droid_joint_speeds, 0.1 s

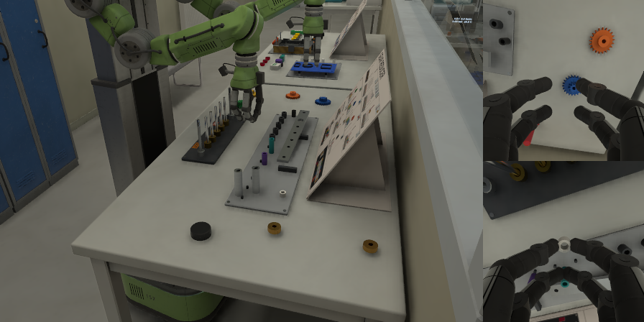R joints -18 -33 59 82 127 138 61, 383 -99 105, 1 -1 -100, 10 100 0, 9, tips 18 -11 147, 18 14 146, -18 5 146, -18 -6 145. L joints 17 -21 64 74 110 160 22, 434 307 171, 0 0 -100, -34 94 0, 25, tips 18 21 146, 18 -21 147, -18 -21 147, -18 21 147. Torso joints 835. Base. Camera 848 -1028 544, -41 77 -49, 89 45 -3

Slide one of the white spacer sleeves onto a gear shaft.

[-0.59, -0.30, 0.05, 0.39, -0.22, 0.29, 0.60, 1.00, 0.000, 0.000, 0.000, 0.000, 0.000, 0.000, 0.000, 0.000, 0.000, 0.000, 0.000, 0.000, 0.00, 0.00, 0.00, 0.00, 0.00, 0.00, 0.00, 0.80, 0.000, 0.000, 0.000, 0.000, 0.000, 0.000, 0.000, 0.000, 0.000, 0.000, 0.000, 0.000, 0.000, 0.000, 0.000, 0.00]
